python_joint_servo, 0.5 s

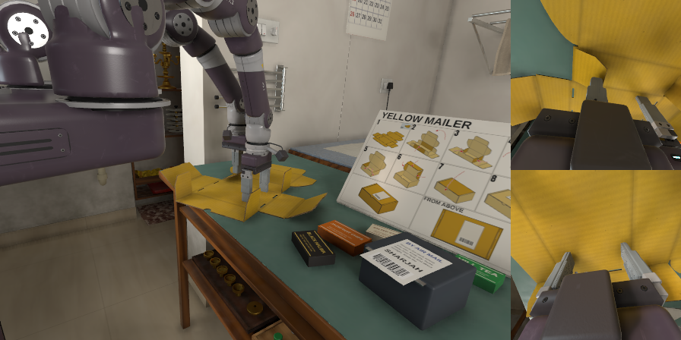R joints -17 61 24 68 0 27 -84, 493 -55 15, 0 0 -100, 98 19 0, 89. L joints -12 67 13 61 0 38 25, 552 84 44, 0 0 -100, 22 -97 0, 0. Torso joints 743. Base. Camera -98 -565 328, 72 63 -30, 67 -75 4
right.servo_j([-0.301, 1.059, 0.418, 1.195, 0.002, 0.469, -1.464])
right.gripper.move(0.089)
left.servo_j([-0.209, 1.172, 0.234, 1.072, 0.000, 0.664, 0.433])
left.gripper.move(0.000)
torso.move(0.743)
base.move(0.000, 0.000, 0.000)

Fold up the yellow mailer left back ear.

right.servo_j([-0.301, 1.086, 0.422, 1.181, 0.009, 0.453, -1.466])
right.gripper.move(0.090)
left.servo_j([-0.220, 1.226, 0.224, 1.025, 0.001, 0.666, 0.441])
